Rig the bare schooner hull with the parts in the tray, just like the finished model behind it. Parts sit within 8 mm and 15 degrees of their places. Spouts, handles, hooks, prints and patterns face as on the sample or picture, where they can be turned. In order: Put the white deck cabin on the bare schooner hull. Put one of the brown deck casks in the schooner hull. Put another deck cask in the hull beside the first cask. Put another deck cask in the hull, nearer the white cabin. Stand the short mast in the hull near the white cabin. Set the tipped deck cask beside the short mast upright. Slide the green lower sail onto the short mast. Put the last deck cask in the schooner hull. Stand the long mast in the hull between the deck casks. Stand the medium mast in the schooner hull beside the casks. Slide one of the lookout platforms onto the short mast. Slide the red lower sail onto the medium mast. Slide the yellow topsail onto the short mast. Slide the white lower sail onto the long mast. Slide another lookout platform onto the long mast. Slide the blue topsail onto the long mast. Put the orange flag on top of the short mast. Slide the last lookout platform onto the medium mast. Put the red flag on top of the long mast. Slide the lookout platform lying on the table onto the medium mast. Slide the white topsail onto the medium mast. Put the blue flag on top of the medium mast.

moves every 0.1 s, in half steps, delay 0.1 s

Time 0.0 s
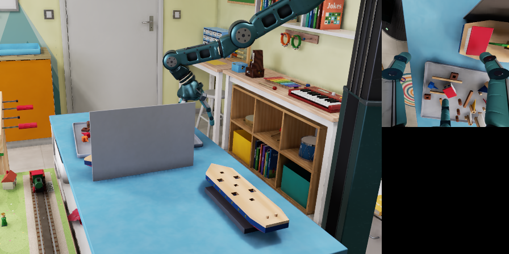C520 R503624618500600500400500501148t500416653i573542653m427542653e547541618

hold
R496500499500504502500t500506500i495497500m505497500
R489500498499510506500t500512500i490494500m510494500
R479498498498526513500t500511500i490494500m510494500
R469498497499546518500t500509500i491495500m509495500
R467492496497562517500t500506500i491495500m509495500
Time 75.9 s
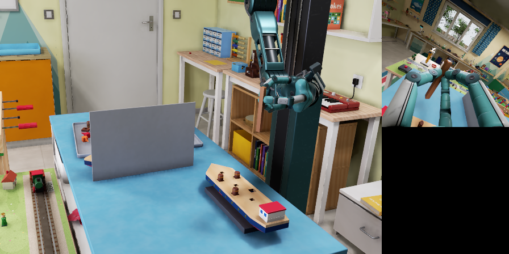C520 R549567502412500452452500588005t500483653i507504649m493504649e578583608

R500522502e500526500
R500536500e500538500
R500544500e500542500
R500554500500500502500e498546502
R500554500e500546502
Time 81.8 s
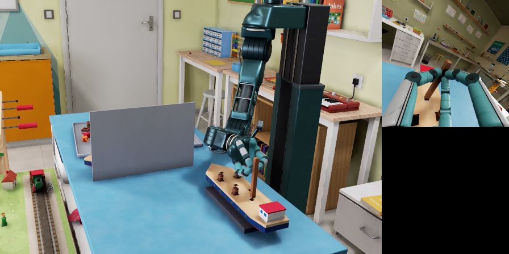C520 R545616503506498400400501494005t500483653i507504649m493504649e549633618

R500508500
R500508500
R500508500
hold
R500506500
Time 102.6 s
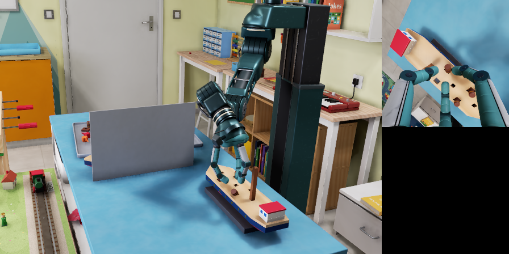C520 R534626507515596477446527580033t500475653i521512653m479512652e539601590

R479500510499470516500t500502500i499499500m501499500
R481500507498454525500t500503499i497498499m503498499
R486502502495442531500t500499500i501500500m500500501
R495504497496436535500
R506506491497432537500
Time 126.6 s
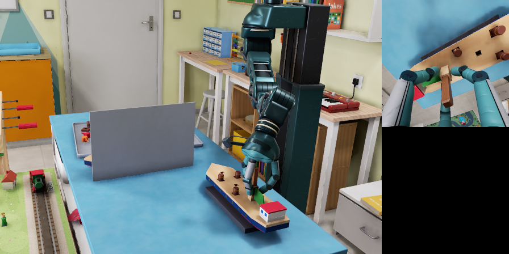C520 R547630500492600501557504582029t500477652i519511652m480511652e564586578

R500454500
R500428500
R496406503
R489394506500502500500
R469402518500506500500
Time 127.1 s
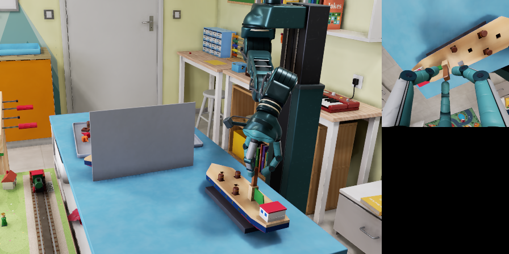C520 R547613500492600500557504582031t500476652i521512652m479512652e564579577

R443418531498510502500
R422438542498512502500
R411450549500514502500
R408458551500514502500
R406462552498514502500
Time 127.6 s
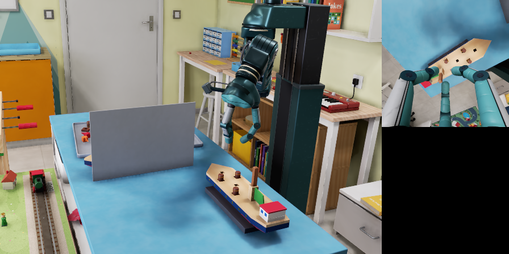C520 R530595509491600500565506576031t500476652i521512652m479512652e556575576

R406466554498514502500
R406470554500514502500
R404472554500516502500
R404472554498516502500
R404474554498514502500
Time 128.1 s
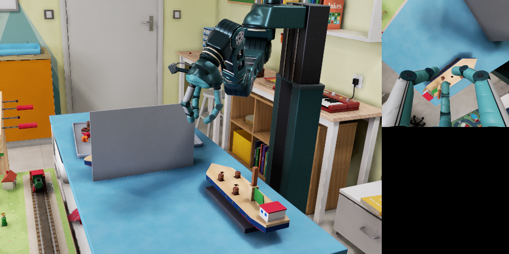C520 R505587523489599500574508567031t500476652i521512652m479512652e542576580

R404476556498514502500
R405478558498514502500
R407480559498516502500
R408484563496516503500
R408488565496518503500
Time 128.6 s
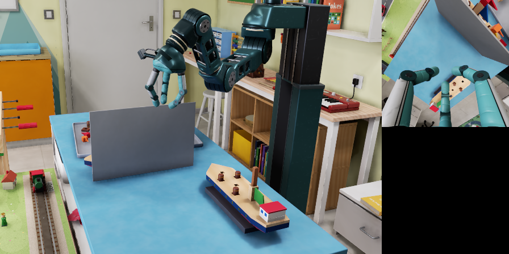C520 R481581537487599500582511556031t500476652i521512652m479512652e527574586

R411492569496518501500
R413494571496518501500
R414500574494518501500
R417504578494518503500
R421508579496518503500
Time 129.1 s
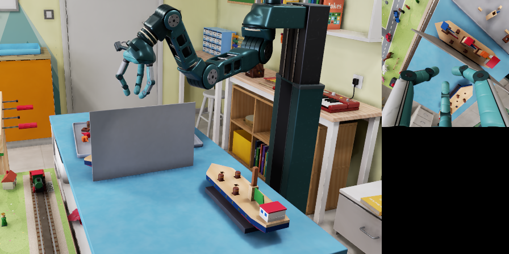C520 R458580556486599497590514542031t500476652i521512652m479512652e513574596

R423512581496518501500
R428516584496518501500
R430518586496516503500
R432522587496516503500
R437526589496516503500
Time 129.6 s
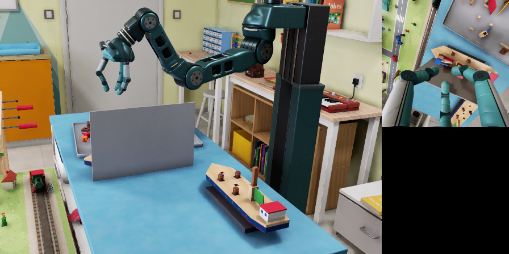C520 R439583577484599496595516527031t500476652i521512652m479512652e501578609

R439530592498516502500
R443532592498516502500
R448536593498516502500
R450538594496516503500
R452540594496516503500
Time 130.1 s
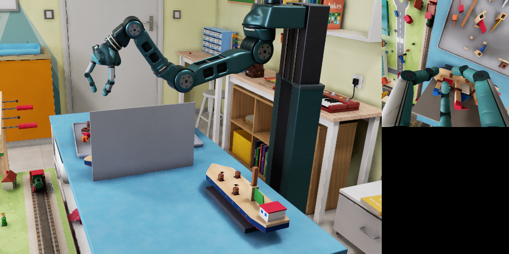C520 R423593603482598496598518511031t500476652i521512652m479512652e493586627

R454540594498516502500
R458544595498514502500
R460544595498514502500
R460546595498514502500
R460546593500514502500
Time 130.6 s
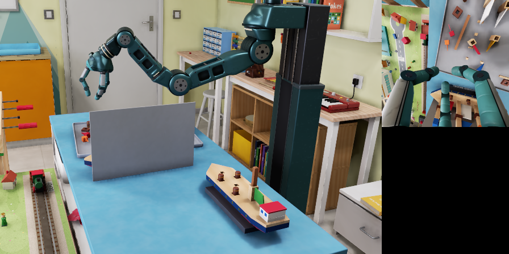C520 R413603626480598496598520499031t500476652i521512652m479512652e491592639

R462548594501514504500
R462548594501514504500
R464552592500514502500
R464552592500512502500
R466556592503512504500
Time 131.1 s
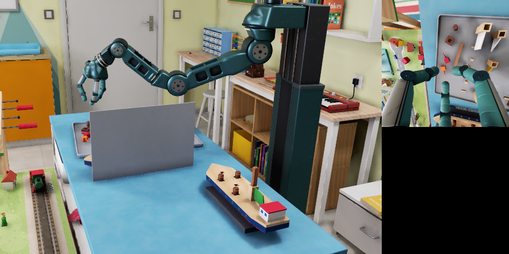C520 R403616650478598499597522487031t500476652i521512652m479512652e490596652

R466558592503512504500
R470562583504510501500
R475564574504508501500
R482564556504506501500
R490556534504502501500
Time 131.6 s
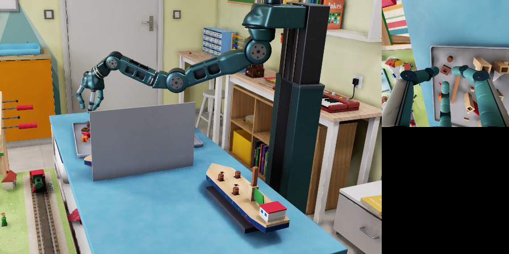C520 R395632671477597503595523479031t500476652i521512652m479512652e489595662

R495538515
R499518504502500502500
hold
hold
hold
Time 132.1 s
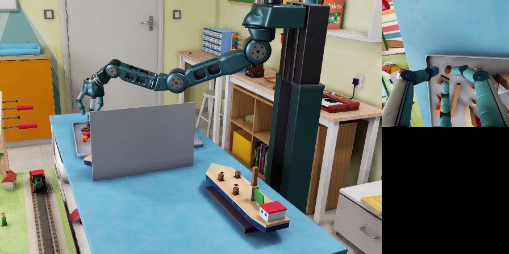C520 R394638675476597505595524479031t500476652i521512652m479512652e490596664

hold
hold
R500500498
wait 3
R500514498t500504500i497498500m504498500
R500528498t500503499i497498499m504498498
R500538498t500501500i499500500m501499500
R500534500t500501500i499499500m502499500
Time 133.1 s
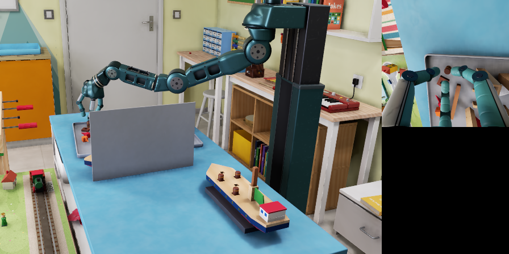C520 R394641674477597505595524479026t500479652i519511652m481511652e490597664

R500528500t500505499i494497498m506496498
R500518500t500499500i501500500m500500501
R500508500t500503499i496498498m504498498
Rt500498501i502501502m497501501
Rm498501501
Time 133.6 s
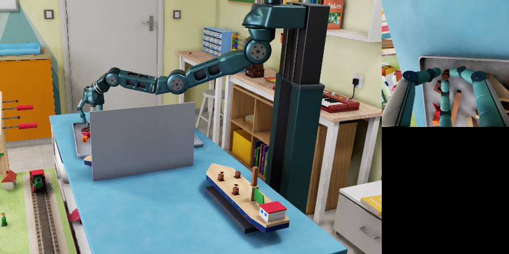C520 R394647674476597505595524479021t500480652i516509651m484509652e490597664

hold
Rt500502501i499499501m501500501
Rt500505500i495497500m504498500
Rt500505500
Rt500506500i495497500m505497500
Rt500505500i495497500
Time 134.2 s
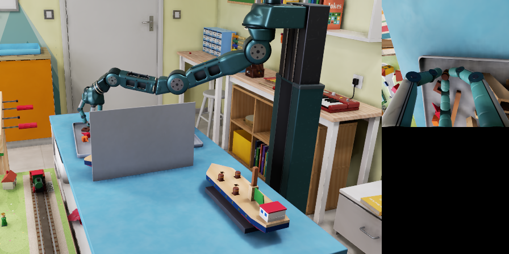C520 R394647674476597505595524479016t500484653i514508653m486508652e490597664

Rt500503498i495497497m504498498
Rt500506496i490494493m509495494
Rt500509494i486492491m514492491
Rt500510495
Ri488493493m514492492
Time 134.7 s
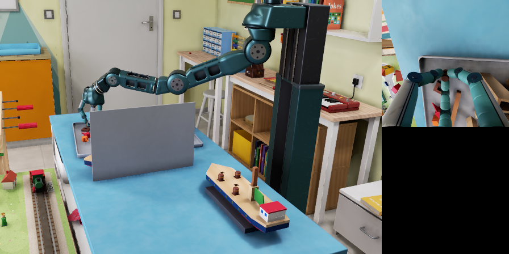C520 R394647674476597505595524479012t500486652i512507652m487508652e490597664

hold
hold
R500498500
R500490500e500488500
R500476500e500476500
R500462500e500462500
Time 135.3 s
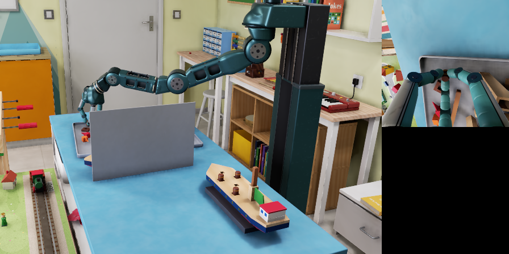C520 R394645674476597505595524479011t500486652i512507652m487508652e490595664

R502454500e500458500
R500444500e500454500
R500448500e500456500
R500452500e500456500
R500458500e500456500
